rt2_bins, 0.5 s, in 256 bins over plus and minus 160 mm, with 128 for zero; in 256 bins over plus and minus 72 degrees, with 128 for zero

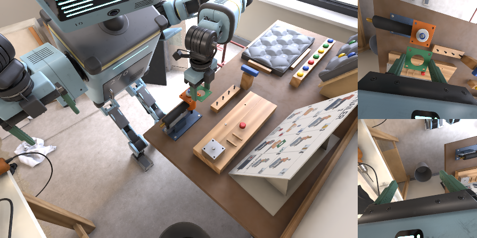R 340 -344 363, 0 0 -100, 0 100 0, 110. L 450 80 197, 0 0 -100, 0 100 0, 59. Base. Camera 787 -312 768, -45 37 -82, 71 69 -8

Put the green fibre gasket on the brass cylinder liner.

0 128 128 128 128 128 128 0 89 128 122 128 128 127 127 128 128 128
